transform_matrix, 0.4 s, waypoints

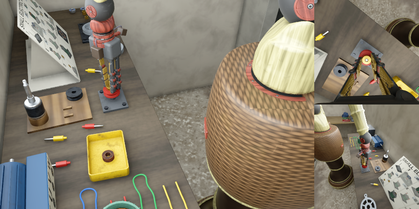R 509 -229 78, 0 0 -100, -85 53 -1, 29. Camera 309 561 699, 4 -74 -67, -100 -4 -1
matrix: -0.531 -0.847 0.004 0.509 -0.847 0.531 -0.004 -0.229 0.001 -0.005 -1.000 0.078; gripper: 0.029

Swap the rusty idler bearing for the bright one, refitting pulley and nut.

matrix: -0.990 -0.139 0.006 0.509 -0.139 0.990 -0.006 -0.229 -0.005 -0.007 -1.000 0.078; gripper: 0.021
